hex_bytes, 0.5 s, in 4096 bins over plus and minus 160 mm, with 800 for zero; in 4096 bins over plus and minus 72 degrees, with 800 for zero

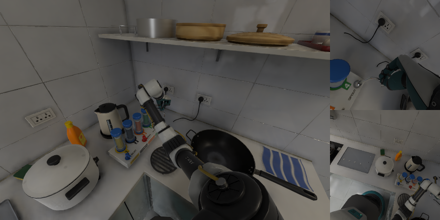R -12 442 636, 0 100 0, 50 0 87, 0, tips 15 41 124, 24 50 125, 7 50 126, -10 41 61, -21 40 55. Base. Head -45 34. Camera 1466, 1 58 81, 100 -2 0

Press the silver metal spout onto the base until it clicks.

84E7A28BC800800800FF38058337F57FB7C27EC7F67D97F68027FA8177FB7F280B800800800800800
